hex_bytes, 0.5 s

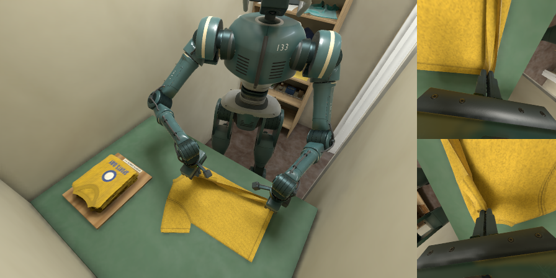R -23 767 514, 13 97 20, -53 24 -81, 2. L 286 811 399, 10 98 16, 54 -19 82, 4. Base. Camera 1633, 2 73 68, 100 -3 0

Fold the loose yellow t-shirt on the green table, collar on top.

7FC97096898A7FB7FFFFF7FF7A48456BC8027F7FA7800800800
